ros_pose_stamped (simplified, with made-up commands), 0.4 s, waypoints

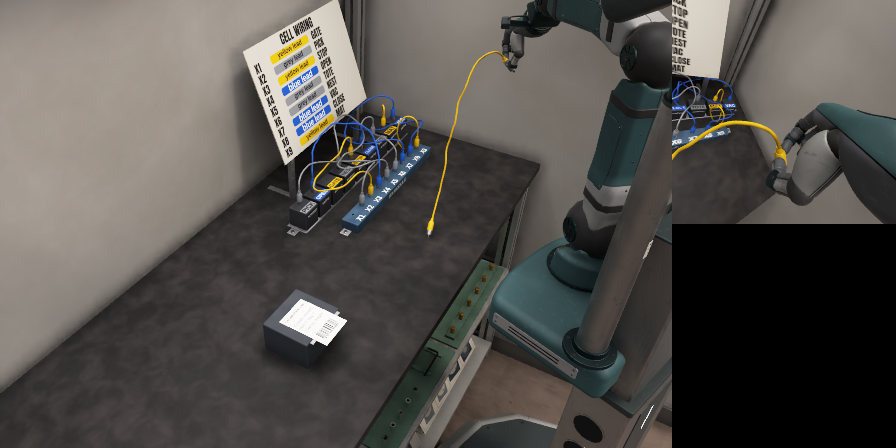R 470 -242 388, 9 4 -99, 77 -64 5, 3, tips 19 32 108, 19 55 109, 6 45 63. Base. Camera -303 957 1027, 59 -51 -63, -66 -76 0
pose: {position: {x: 0.4701, y: -0.2425, z: 0.3881}, orientation: {x: 0.903, y: 0.426, z: 0.052, w: 0.001}}
gripper: {position: 0.0034}
thumb: {thumb_x: 0.0186, thumb_y: 0.0319, thumb_z: 0.1077}
index: {index_x: 0.0188, index_y: 0.0554, index_z: 0.1094}
middle: {middle_x: 0.0065, middle_y: 0.0452, middle_z: 0.0626}
base: {forward: 0.0000, left: 0.0000, turn_left: 0.000}

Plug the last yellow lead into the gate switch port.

pose: {position: {x: 0.4416, y: -0.2088, z: 0.4565}, orientation: {x: 0.945, y: 0.294, z: 0.118, w: -0.083}}
gripper: {position: 0.0000}
thumb: {thumb_x: 0.0186, thumb_y: 0.0454, thumb_z: 0.0982}
index: {index_x: 0.0225, index_y: 0.0360, index_z: 0.0949}
middle: {middle_x: 0.0065, middle_y: 0.0452, middle_z: 0.0625}
base: {forward: 0.0001, left: 0.0000, turn_left: 0.000}
